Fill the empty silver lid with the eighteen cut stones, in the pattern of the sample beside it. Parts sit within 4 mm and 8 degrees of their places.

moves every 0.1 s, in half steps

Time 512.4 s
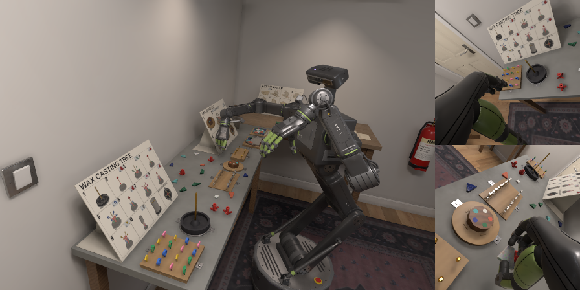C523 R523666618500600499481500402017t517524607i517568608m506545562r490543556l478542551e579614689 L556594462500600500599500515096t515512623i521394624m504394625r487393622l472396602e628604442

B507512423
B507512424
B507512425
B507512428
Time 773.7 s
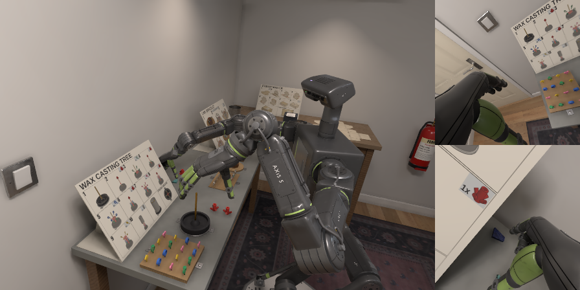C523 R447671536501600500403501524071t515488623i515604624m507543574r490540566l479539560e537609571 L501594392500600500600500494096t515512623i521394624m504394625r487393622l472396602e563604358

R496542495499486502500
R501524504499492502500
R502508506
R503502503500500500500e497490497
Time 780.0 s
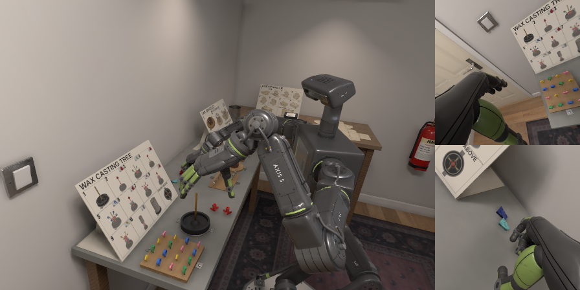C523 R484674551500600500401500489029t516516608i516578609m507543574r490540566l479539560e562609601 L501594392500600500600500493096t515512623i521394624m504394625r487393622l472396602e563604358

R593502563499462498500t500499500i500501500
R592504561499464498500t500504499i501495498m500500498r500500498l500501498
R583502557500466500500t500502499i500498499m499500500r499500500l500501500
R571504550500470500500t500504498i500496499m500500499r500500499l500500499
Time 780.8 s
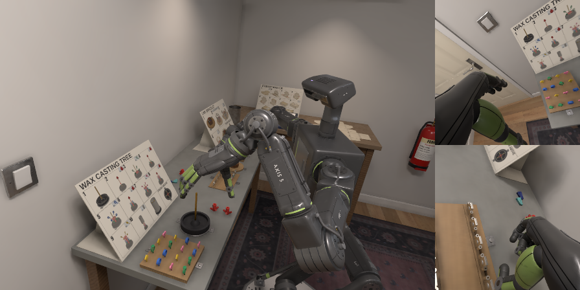C523 R510674569500600500412500453026t516519606i516575607m506543574r490540566l478539560e595606615 L501594392500600500600500494096t515512623i521394624m504394625r487393622l472396602e563604358

R502502501
hold
hold
B500500503
B500500514
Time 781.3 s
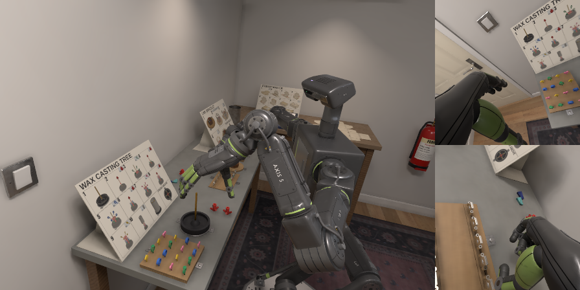C523 R510674569500600500412500453026t516518606i516575607m506543574r490540566l478539560e595606615 L501594392500600500600500494096t515512623i521394624m504394625r487393622l472396602e563604358

B500500528
B500500542
B500500553
B501500563
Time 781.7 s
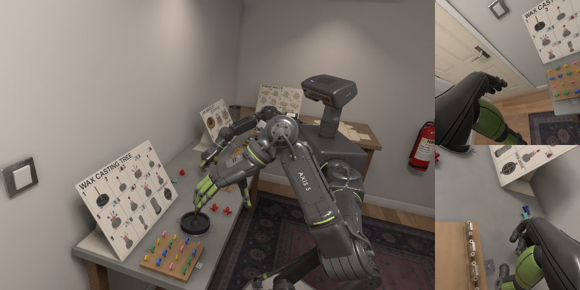C523 R500674556500600500418500443026t516518606i516575607m506543574r490540566l478539560e579606612 L513594379500600500600500506096t515512623i521394624m504394625r487393622l472396602e578604353

B501500568
B500501570
B500501570
B501500566
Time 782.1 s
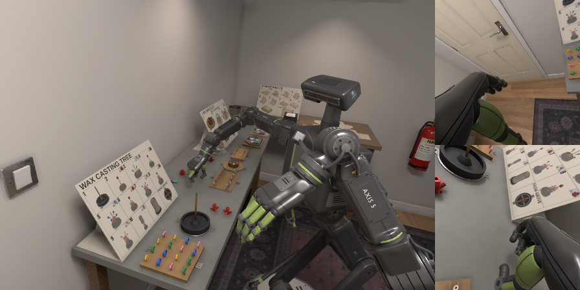C523 R487674529500600500432500427026t516518606i516575607m506543574r490540566l478539560e552606601 L537594359500600500596500527096t515512623i521394624m504394625r487393622l472396602e606604348

B501500558
B500500548
B500500537
B500500523
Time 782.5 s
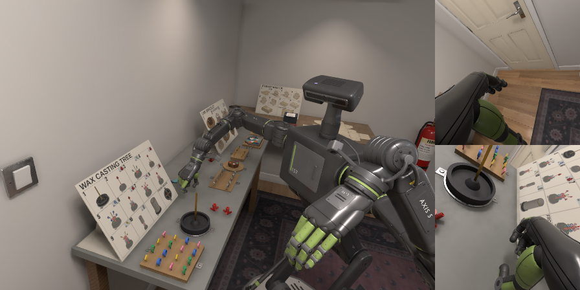C523 R481674509500600500444500417026t516518606i516575607m506543574r490540566l478539560e534606590 L556594349500600500591500541096t515512623i521394624m504394625r487393622l472396602e627604348

hold
hold
hold
hold
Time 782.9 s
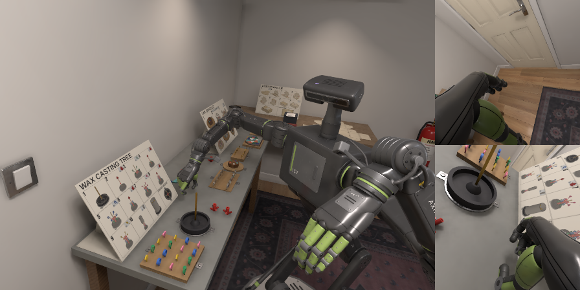C523 R480674507500600500445500416026t516518606i516575607m506543574r490540566l478539560e532606589 L558594348500600500590500543096t515512623i521394624m504394625r487393622l472396602e629604348

hold
R502500501500498500500
R501496504500492500500
R498492509499482498500
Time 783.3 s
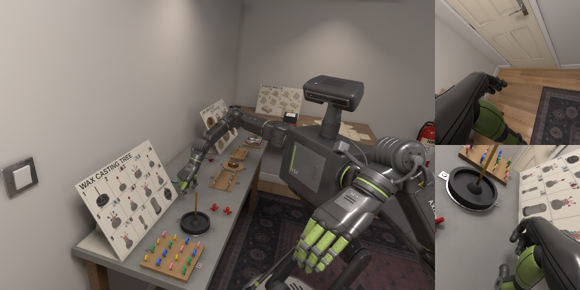C523 R480673507500600500447500415026t516518606i516575607m506543574r490540566l478539560e533606589 L558594348500600500590500543096t515512623i521394624m504394625r487393622l472396602e629604348

R496488524498470494500
R494486543498460492500
R492486573498452492500
R490492596497450490500
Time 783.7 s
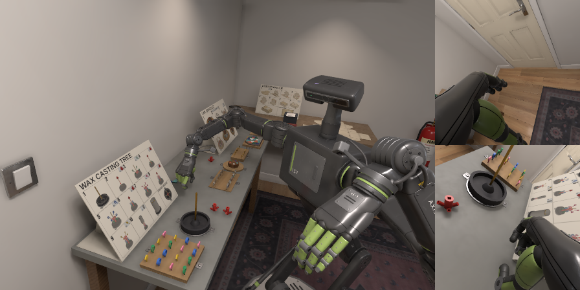C523 R479670517506600500473501404026t516518606i516575607m506543574r490540566l478539560e534606590 L558594348500600500590500543096t515512623i521394624m504394625r487393622l472396602e629604348

R478502604496456493500
R460516601497464497500
R432526576501480502500
R409532547502498508500
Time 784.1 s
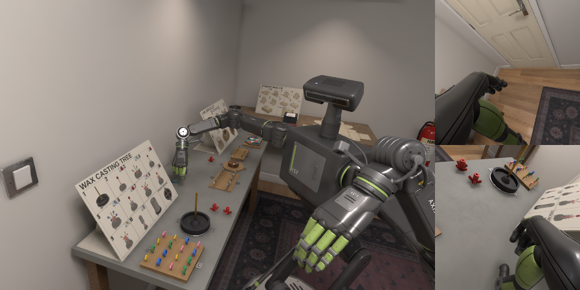C523 R469672538508600499498499400026t516518606i516575607m506543574r490540566l478539560e530608587 L558594348500600500590500543096t515512623i521394624m504394625r487393622l472396602e629604348

R409534524503510512500e448510450
R421532508503514512500e455510453
R444530502503512510500e469510463
R471530500
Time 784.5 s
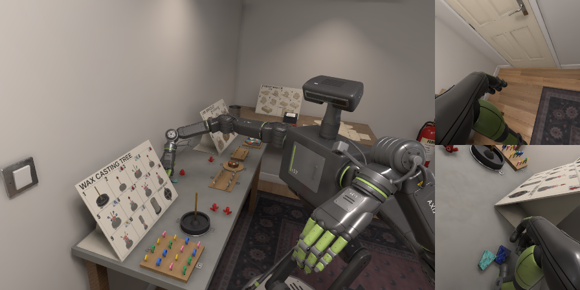C523 R452679541501600499491499400026t516518606i516575607m506543574r490540566l478539560e521611576 L558594348500600500590500543096t515512623i521394624m504394625r487393622l472396602e628604348

R490520501
R498508499501502502500
R500502500501502502500
hold
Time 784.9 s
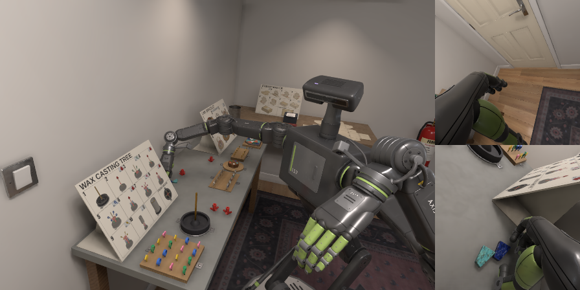C523 R450681541500600499489500401026t516518606i516575607m506543574r490540566l478539560e519612575 L558594348500600500590500543096t515512623i521394624m504394625r487393622l472396602e629604348

hold
hold
R502502499
R501500498
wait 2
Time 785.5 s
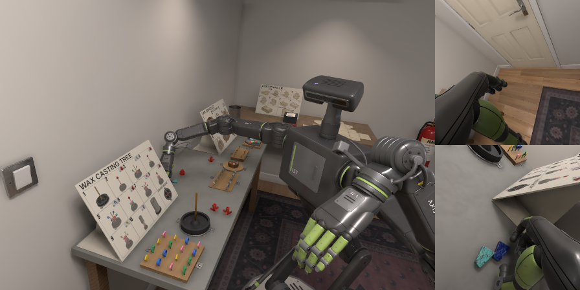C523 R450681541500600500489500401026t516518606i516575607m506543574r490540566l478539560e519612575 L558594348500600500590500543096t515512623i521394624m504394625r487393622l472396602e628604348

R502502499
hold
R504502499
R508502498
R512504499
R512504497
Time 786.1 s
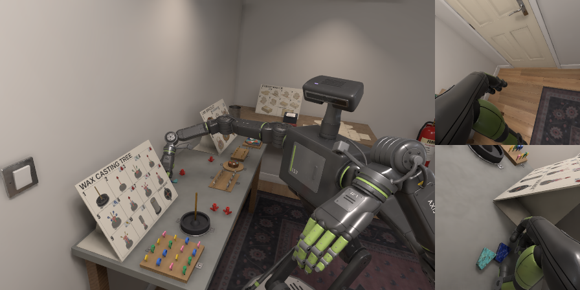C523 R452682540500600500489500401026t516518606i516575607m506543574r490540566l478539560e520612576 L558594348500600500590500543096t515512623i521394624m504394625r487393622l472396602e628604348

R512504497
R512506497
R506510498
R502512499
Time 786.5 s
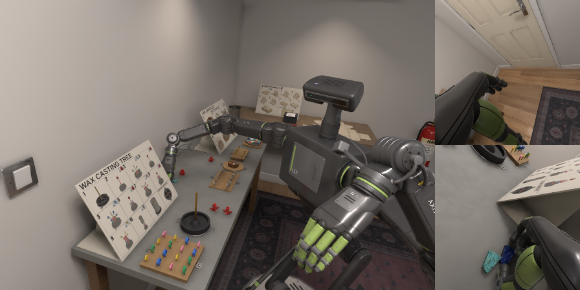C523 R453683540500600500489500401026t516518606i516575607m506543574r490540566l478539560e521612577 L558594348500600500590500543096t515512623i521394624m504394625r487393622l472396602e628604348

R500512500
R502512499
R502512499
R502510501
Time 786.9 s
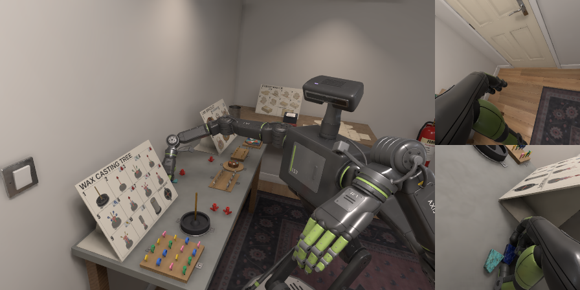C523 R453685539500600500489500401026t516518606i516575607m506543574r490540566l478539560e521613577 L558594348500600500590500543096t515512623i521394624m504394625r487393622l472396602e628604348

R502500499
Rt501499501i500501501
R501502502
hold
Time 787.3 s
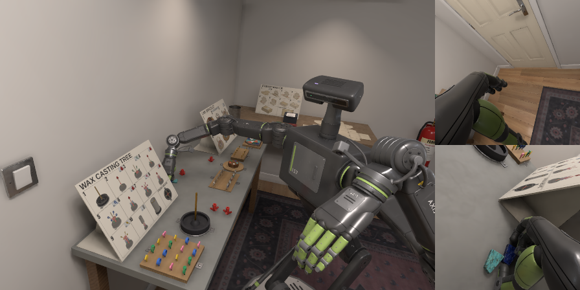C523 R453685539500600500489500401027t517518607i516576608m506543574r490540566l478539560e521613577 L558594348500600500590500543096t515512623i521394624m504394625r487393622l472396602e628604348

R502502501t499500500
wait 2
R502500501500502500500i499499500
R501496502502504501500i500499500
R501494502t501505500i500495500
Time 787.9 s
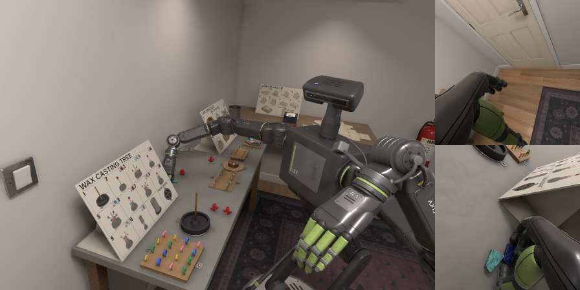C523 R453685540500600500488500401026t516518607i516575608m506543574r490540566l478539560e521613577 L558594348500600500590500543096t515512623i521394624m504394625r487393622l472396602e628604348

R502496501500502500500i501495500
Ri501495500
Ri501495500
Ri500495500
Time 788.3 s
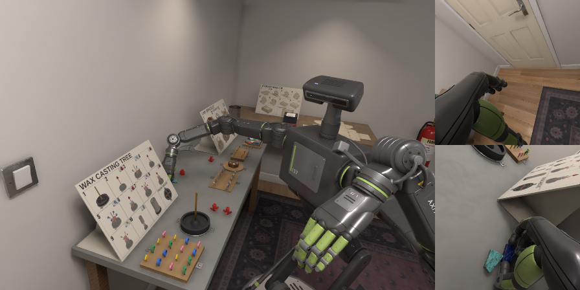C523 R453684540500600501487501401018t517523607i517569608m506543574r490540566l478539560e522612578 L558594348500600500590500543096t515512623i521394624m504394625r487393622l472396602e628604348

Rt500498500i499500500
Rt500501499i500499499m500500499r500500499l501500499
Rt500503499i500497499m500500497r500500497l501500497
Rt501504499i501496499
Rt500504499i501495499m500500497r500500497l500500497
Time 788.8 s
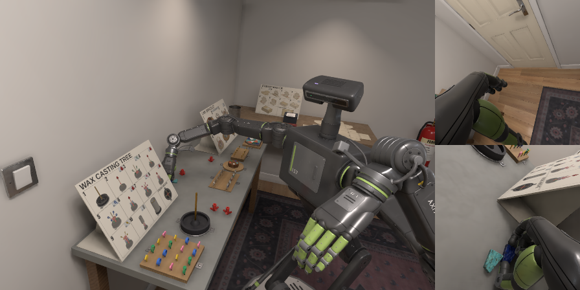C523 R453684540500600501487501401018t517523607i517568608m506543571r490540563l479540557e522612578 L558594348500600500590500543096t515512623i521394624m504394625r487393622l472396602e628604348

Rm500500497r500500497
Rm500500497r500500497l500500498
Rm500500497r500500497l501501498
R502490499t500506498i501493497m500500497r500501498l501501498
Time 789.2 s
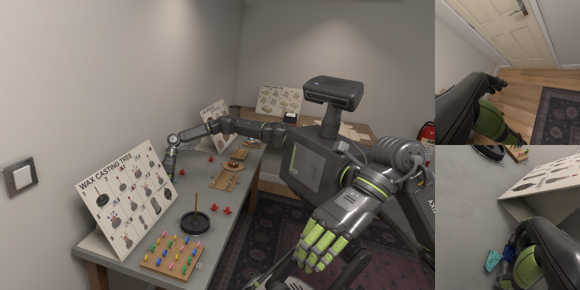C523 R453684540500600501487500401018t517523607i517568608m506544568r490540560l479540555e522612578 L558594348500600500590500543096t515512623i521394624m504394625r487393622l472396602e628604348

R502472499t500507498i501492497m500500497r500501498l500501498
R500448500i501491496m500500497r500501498l500500498
R502424501t500507497m500501498l500501498
R502404501500508500500i501492497m500501498r499501498
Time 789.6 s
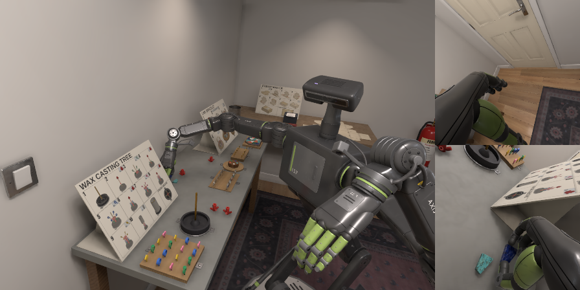C523 R453673540500600501487501401018t517523607i517568608m506544564r490541558l479541552e523609580 L558594348500600500590500543096t515512623i521394624m504394625r487393622l472396602e628604348

R502392499500518500500l500501499
R504392501500534500500r500501499
R502398501500550500500t500506497r500502499
R502408499498554499500
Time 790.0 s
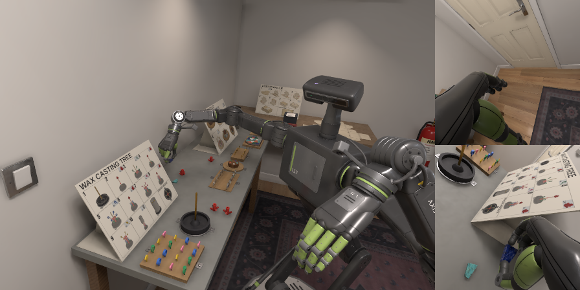C523 R453650540500600501463501407018t517523607i517568608m506545563r490542556l478542551e530603587 L558594348500600500590500543096t515512623i521394624m504394625r487393622l472396602e628604348

R502418499498550499500
R498440499499540498500e512482507
R493462496500528500500
R493482498500516500500
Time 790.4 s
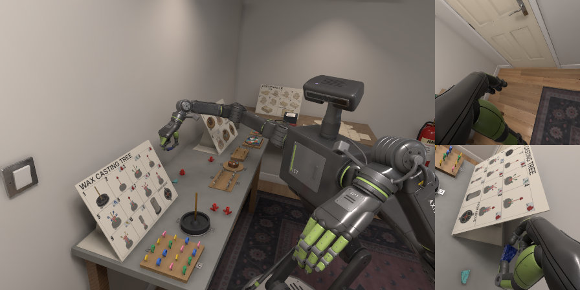C523 R452636539500600501436500423018t517523607i517569608m506545563r490543556l478542551e533600589 L558594348500600500590500543096t515512623i521394624m504394625r487393622l472396602e629604348

hold
hold
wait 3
R504502499
hold
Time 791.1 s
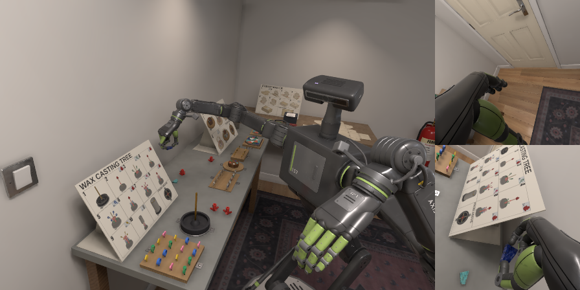C523 R452635539500600501434501425018t517523607i517569608m506545563r490543556l478542551e533600589 L558594348500600500590500543096t515512623i521394624m504394625r487393622l472396602e629604348

hold
hold
B500499497
B499497491
B498494481
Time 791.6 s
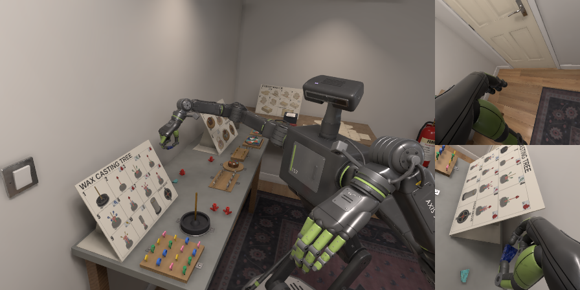C523 R452635542500600501433501425018t517523607i517569608m506545563r490543556l478542551e534600591 L557594349500600500591500542096t515512623i521394624m504394625r487393622l472396602e627604348

B498491471
B497489462
B496486455
B495484447
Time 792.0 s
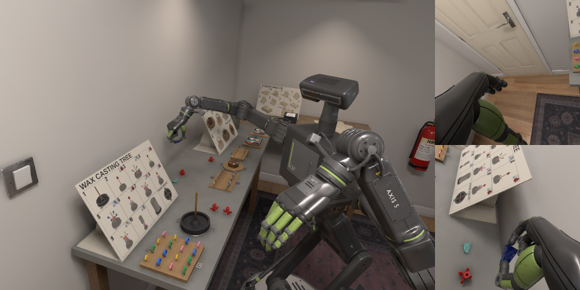C523 R459635564500600501426501433018t517523607i517569608m506545563r490543556l478542551e546600604 L542594361500600500595500531096t515512623i521394624m504394625r487393622l472396602e611604353

B494482440
B493480434
B493479429
B492478425
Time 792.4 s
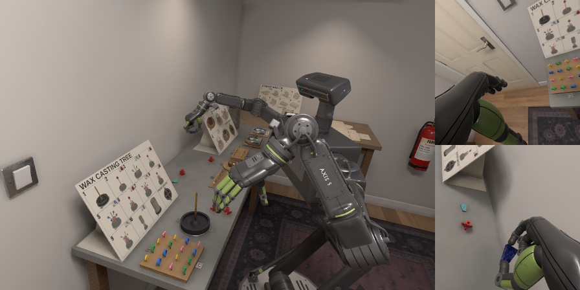C523 R478635603500600501414501449018t517523607i517569608m506545563r490543556l478542551e571600624 L519594387500600500599500512096t515512623i521394624m504394625r487393622l472396602e585604365

B492477422
Rt499506498 B492476421
B492476421
B492476422
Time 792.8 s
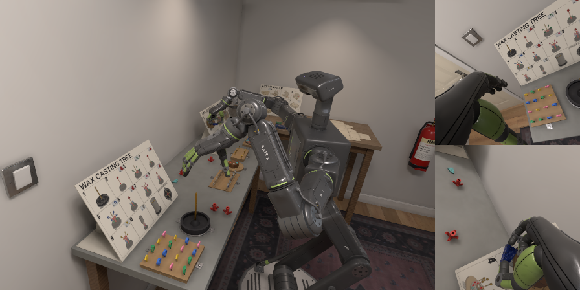C523 R511635643501600500404501472018t517523607i517568608m506545563r490543556l478542551e607600641 L498594424500600500599500487096t515512623i521394624m504394625r487393622l472396602e558604386

B492477423
B492479426
B492480430
B494481436
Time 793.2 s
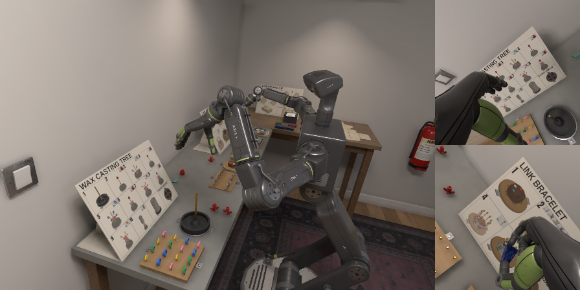C523 R551634672500600500400500494018t516523607i517568608m506545563r490543556l478542551e642600649 L488594462500600500594500465096t515512623i521394624m504394625r487393622l472396602e537604412

B495482441
Rt499505497i501493497 B496484449
B496487456
B496490465
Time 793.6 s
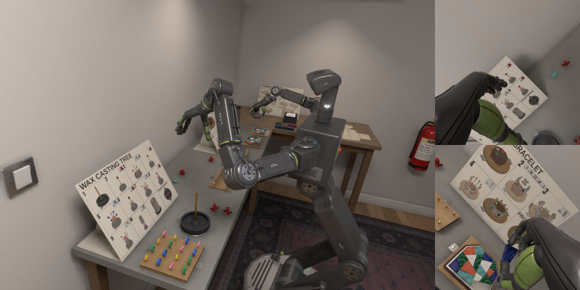C523 R581635689500600500401501511018t516524607i517569608m506545563r490543556l478542551e669600650 L486594492500600500587500450096t515512623i521394624m504394625r487393622l472396602e526604433

Rt500505498 B497492474
Rt500506498i501492497 B499495483
Ri502491497 B500498492
hold
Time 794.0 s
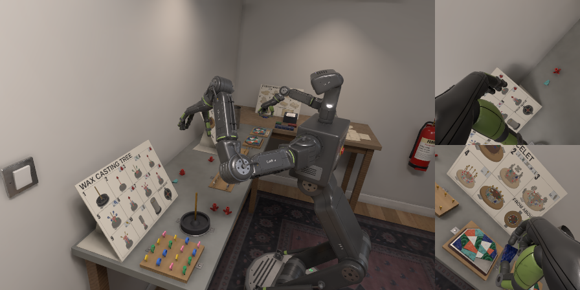C523 R593635692500600500401500516018t516523607i517569608m506545563r490543556l478542551e678600649 L486594501500600500584500445096t515512623i521394624m504394625r487393622l472396602e523604441

hold
Ri501492497
Rt500505498i500493497
hold
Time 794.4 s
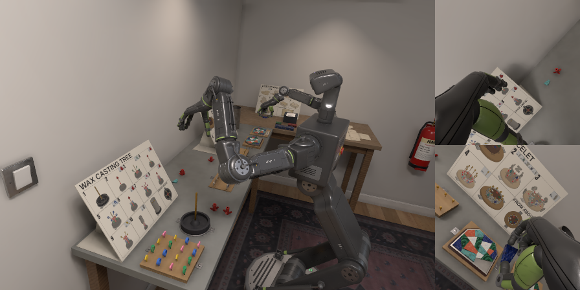C523 R592635692501600500401501516018t516523607i517568608m506545563r490543556l478542551e678600649 L486594501500600500584500445096t515512623i521394624m504394625r487393622l472396602e523604441

hold
Rt500504498i501494498
hold
Rr500500501
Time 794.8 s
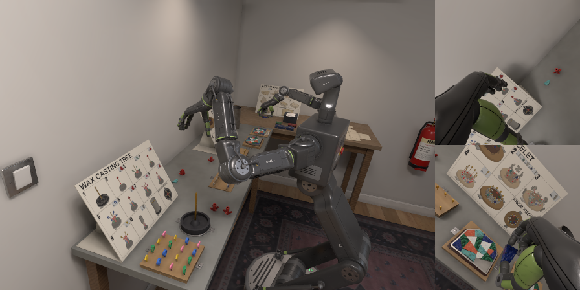C523 R592635692501600500401501516018t516523607i517568609m506545563r490543556l478542551e677600649 L486594501500600500584500445096t515512623i521394624m504394625r487393622l472396602e523604441

Rm500500501
R497500505500508500500l500500501
R493502512500516500500r500499501
R493516510500528500500
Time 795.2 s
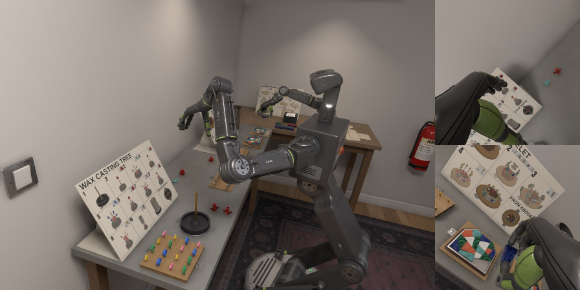C523 R592635693501600500402501522018t516523607i517568609m506545564r490543557l478542552e677600649 L486594501500600500584500445096t515512623i521394624m504394625r487393622l472396602e523604441

R496534507500538500500
R499548502501548502500
R500558500501556502500
R500562500500558500500
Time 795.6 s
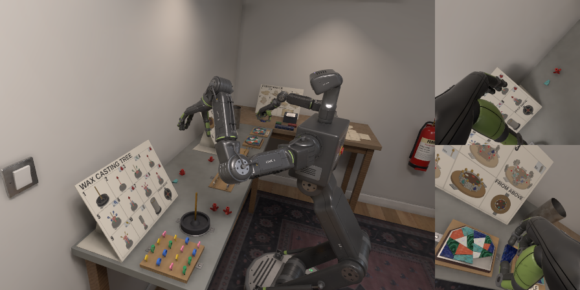C523 R591645695501600500416501555018t516523607i517568609m506545564r490542557l478542552e679602648 L486594501500600500584500445096t515512623i521394624m504394625r487393622l472396602e523604441

R498562501500560500500
R498562499500560500500
R499562498501560502500
R502562499501560502500
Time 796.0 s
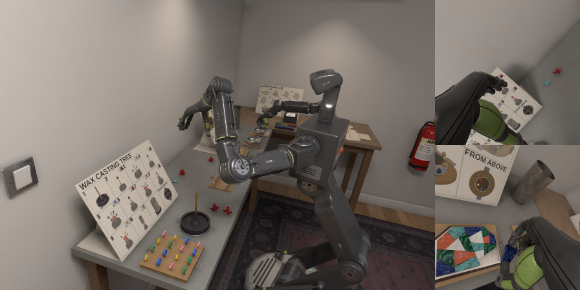C523 R591659695501600500449501586018t516523607i517568609m506545564r490542557l478542552e676603649 L486594501500600500584500445096t515512623i521394624m504394625r487393622l472396602e523604441

R500560500500558500500e458502512
R500556500500554500500e456502515
R500548500500546500500e459504510
R501538498500534500500e469506507
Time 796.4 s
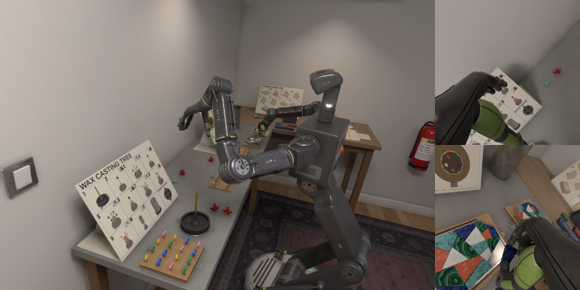C523 R591671695500600500486500599018t516523607i517568609m506545564r490542557l478542552e667605652 L486594501500600500584500445096t515512623i521394624m504394625r487393622l472396602e523604441

R501526498500522500500e478502504
R502516499500512500500
R502506499
hold
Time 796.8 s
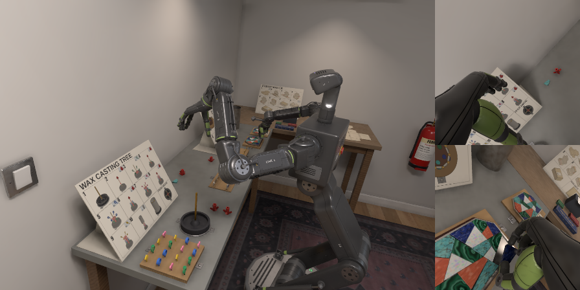C523 R591674695500600500497500600018t516523607i517568609m506545564r490542557l478542552e664605653 L486594501500600500584500445096t515512623i521394624m504394625r487393622l472396602e523604441

hold
R499496502
R495492506
R495498506
R497508505500502500500
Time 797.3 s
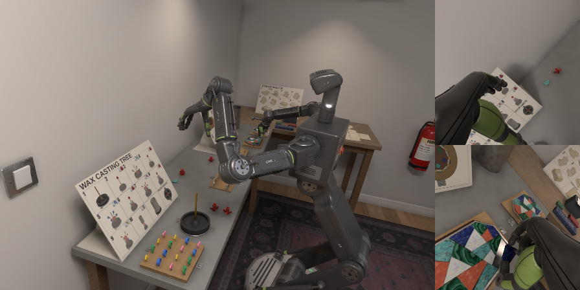C523 R590673696500600500497500600018t516523607i517568609m506545564r490542557l478542552e663605653 L486594501500600500584500445096t515512623i521394624m504394625r487393622l472396602e523604441

hold
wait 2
R502500499
hold
R501500502
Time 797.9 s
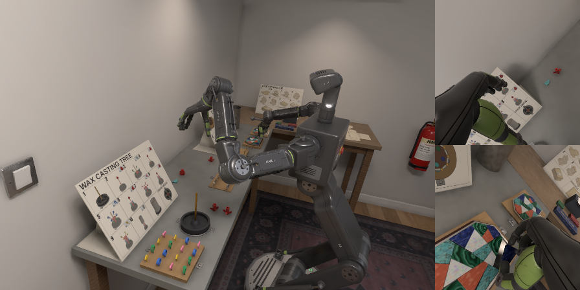C523 R590674696501600500498500600018t516523607i517568609m506545564r490542557l478542552e662606653 L486594501500600500584500445096t515512623i521394624m504394625r487393622l472396602e523604441

hold
hold
hold
R502504499
R500508500
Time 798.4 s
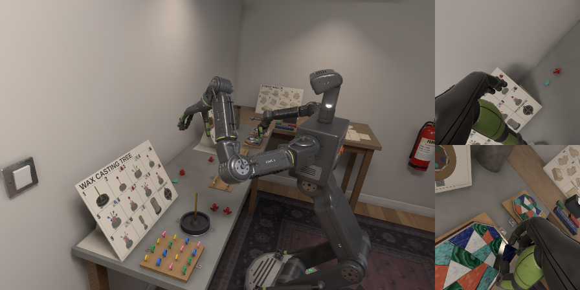C523 R589674697501600500498500600018t516523607i517568609m506545564r490542557l478542552e662606653 L486594501500600500584500445096t515512623i521394624m504394625r487393622l472396602e523604441

R500512500
R500512500
R500510500501500502500
R500508500
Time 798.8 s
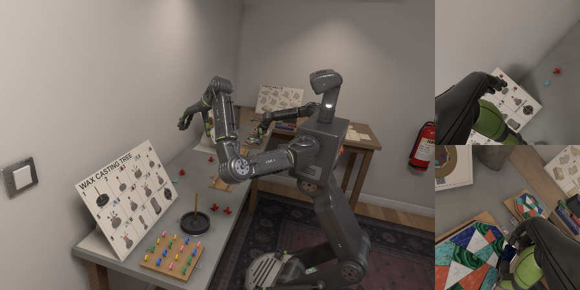C523 R589677697500600500498500600018t516523607i517568609m506545564r490542557l478542552e661606653 L486594501500600500584500445096t515512623i521394624m504394625r487393622l472396602e523604441

R502508499
R501508496t501503498m500500501l501499501
R502506493
R502502491
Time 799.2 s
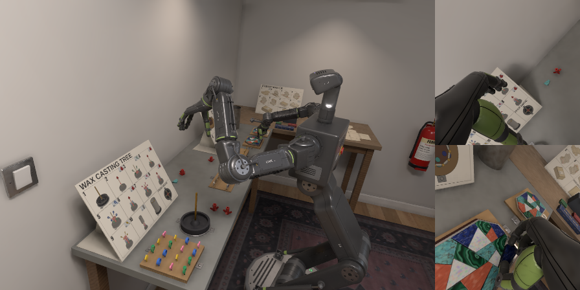C523 R589678697500600500498500600018t517523607i517568609m506545565r490542558l479541553e661607653 L486594501500600500584500445096t515512623i521394624m504394625r487393622l472396602e523604441

R500500492
R500500492
R500500492
hold
